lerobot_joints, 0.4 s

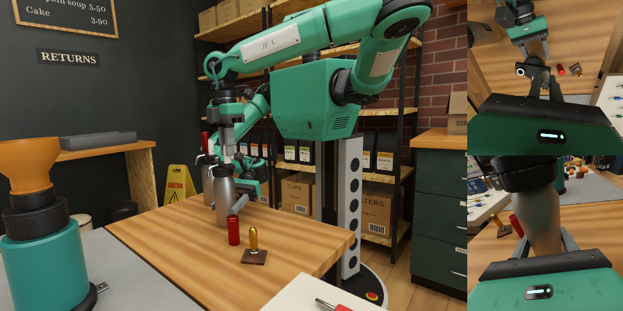R joints 54 7 -92 95 -21 -64 -94, 595 181 53, 87 42 -26, 44 -90 0, 60. L joints 114 40 -115 101 106 -78 57, 589 207 216, 0 -1 -100, -2 100 -1, 17. Torso joints 616. Base. Camera 908 788 323, -49 -85 -18, -86 51 -6
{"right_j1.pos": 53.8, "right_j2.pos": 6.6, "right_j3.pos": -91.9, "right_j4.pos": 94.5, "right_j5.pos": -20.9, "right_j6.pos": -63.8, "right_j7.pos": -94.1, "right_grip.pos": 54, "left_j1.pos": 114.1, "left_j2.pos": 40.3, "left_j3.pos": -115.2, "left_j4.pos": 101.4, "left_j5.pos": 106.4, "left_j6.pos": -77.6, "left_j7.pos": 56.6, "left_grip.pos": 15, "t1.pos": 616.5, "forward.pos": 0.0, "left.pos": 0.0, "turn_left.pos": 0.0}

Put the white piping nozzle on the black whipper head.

{"right_j1.pos": 53.7, "right_j2.pos": 6.7, "right_j3.pos": -92.0, "right_j4.pos": 94.6, "right_j5.pos": -21.4, "right_j6.pos": -63.7, "right_j7.pos": -94.0, "right_grip.pos": 44, "left_j1.pos": 111.2, "left_j2.pos": 41.0, "left_j3.pos": -111.6, "left_j4.pos": 101.2, "left_j5.pos": 104.1, "left_j6.pos": -79.7, "left_j7.pos": 2.9, "left_grip.pos": 0, "t1.pos": 616.0, "forward.pos": 0.1, "left.pos": -0.1, "turn_left.pos": 0.0}
